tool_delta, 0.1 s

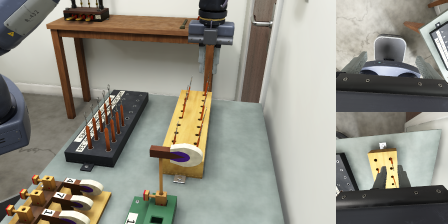R 108 291 745, -1 100 0, 98 1 -18, 24. L -316 132 962, 0 100 0, 63 0 -78, 110. Camera 417, 0 50 87, 100 0 0

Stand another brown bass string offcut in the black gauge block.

R501502538499500500501 L500500500500500500500
